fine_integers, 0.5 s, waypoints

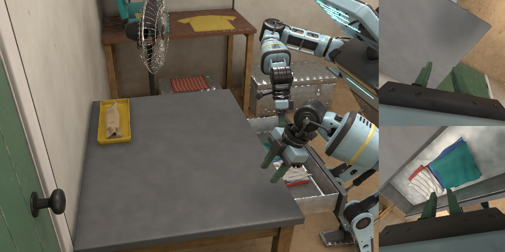R 436 -65 783, -2 30 -95, -34 -90 -28, 24. L 632 305 891, 37 -12 -92, -17 96 -20, 45. Base. Camera 982 1066 1554, -13 -84 -53, -99 17 -2
43595,-6464,78282,-27964,4900,984,2391,63182,30465,89125,-2969,27519,-2348,4499,0,0,0

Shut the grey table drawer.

40565,-6710,78501,-27665,9711,823,2391,63175,30465,89131,-2968,27519,-2349,4499,-16,-10,-1
